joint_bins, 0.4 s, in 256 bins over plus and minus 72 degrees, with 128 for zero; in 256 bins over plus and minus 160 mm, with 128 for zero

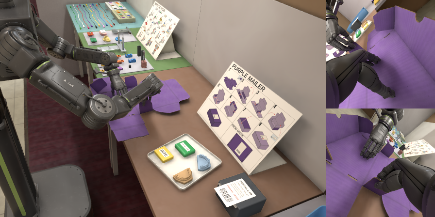R joints 46 35 -57 81 89 -62 -59, 523 -106 65, 3 8 -100, 8 99 8, 0, tips 12 31 105, 18 43 104, 3 43 106, -11 45 102, -25 44 93. L joints 26 29 -48 97 60 -63 -38, 440 42 13, 1 -2 -100, -20 98 -2, 81, tips 13 7 103, 18 -89 104, 4 -90 105, -11 -90 102, -24 -87 86. Torso joints 772. Base. Camera 164 -1087 807, 35 73 -59, 92 -39 6

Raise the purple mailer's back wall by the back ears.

112 142 127 159 94 155 142 0 128 128 128 128 128 128 128 127 127 128 128 128 128 128 128 128 128 128 128 128 128 128 255 128 128 128 128 128 128 128 128 128 128 128 128 128 128 128 128 128 128 128
